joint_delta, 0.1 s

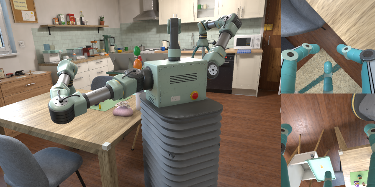R joints -16 137 11 85 -76 103 63, 425 -459 346, 0 0 -100, 0 100 0, 142, tips 0 -82 147, 71 41 147, -71 41 147. L joints 112 117 -85 131 -146 137 -104, 205 562 177, 19 18 -97, 47 -88 -7, 39, tips 0 28 147, 24 -14 147, -24 -14 147. Torso joints 268. Base. Camera -888 493 552, 91 -30 -29, -33 -94 -5

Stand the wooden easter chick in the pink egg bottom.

R501500500501500500501500 L500500500500500500500501t500501500i500500500m500500500 B504507443
